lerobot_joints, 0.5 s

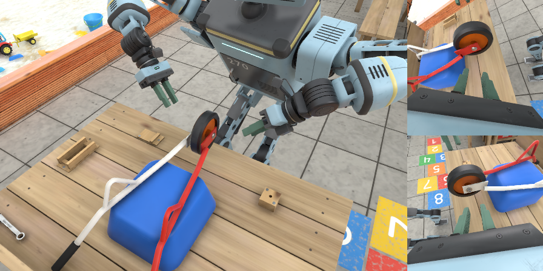R joints 169 37 -137 118 -18 24 107, 480 -60 200, 10 73 -68, 98 3 18, 24. L joints 17 116 18 134 -50 30 -77, 432 208 196, 30 -64 -70, -84 17 -51, 30. Torso joints 294. Base. Camera 972 479 758, -55 -45 -70, -63 77 0
{"right_j1.pos": 169.5, "right_j2.pos": 37.2, "right_j3.pos": -137.3, "right_j4.pos": 117.7, "right_j5.pos": -17.7, "right_j6.pos": 24.1, "right_j7.pos": 106.6, "right_grip.pos": 22, "left_j1.pos": 16.7, "left_j2.pos": 116.2, "left_j3.pos": 18.0, "left_j4.pos": 134.0, "left_j5.pos": -49.8, "left_j6.pos": 29.8, "left_j7.pos": -77.3, "left_grip.pos": 27, "t1.pos": 294.3, "forward.pos": 0.0, "left.pos": 0.0, "turn_left.pos": 0.0}

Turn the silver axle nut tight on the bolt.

{"right_j1.pos": 169.4, "right_j2.pos": 37.6, "right_j3.pos": -135.8, "right_j4.pos": 117.7, "right_j5.pos": -24.5, "right_j6.pos": 25.3, "right_j7.pos": 112.7, "right_grip.pos": 22, "left_j1.pos": 16.4, "left_j2.pos": 116.3, "left_j3.pos": 17.9, "left_j4.pos": 134.0, "left_j5.pos": -49.9, "left_j6.pos": 29.6, "left_j7.pos": -77.4, "left_grip.pos": 27, "t1.pos": 295.5, "forward.pos": -0.1, "left.pos": -0.1, "turn_left.pos": 0.0}
